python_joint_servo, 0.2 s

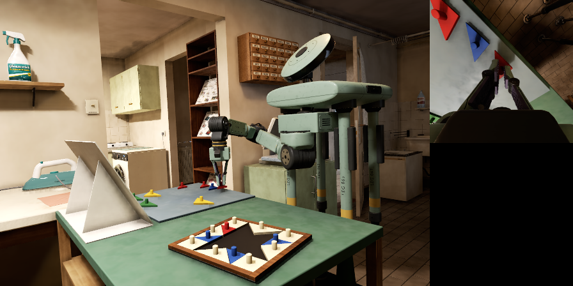R joints 111 102 -68 132 -66 98 -20, 465 -217 51, 0 0 -100, -71 71 0, 9. Torso joints 581. Base. Camera 1194 773 294, -58 -81 -6, -81 58 -5
arm.servo_j([1.940, 1.780, -1.190, 2.309, -1.156, 1.703, -0.346])
arm.gripper.move(0.009)
torso.move(0.581)
base.move(0.000, 0.000, 0.000)

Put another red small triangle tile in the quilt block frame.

arm.servo_j([1.921, 1.823, -1.159, 2.295, -1.105, 1.699, -0.247])
arm.gripper.move(0.000)
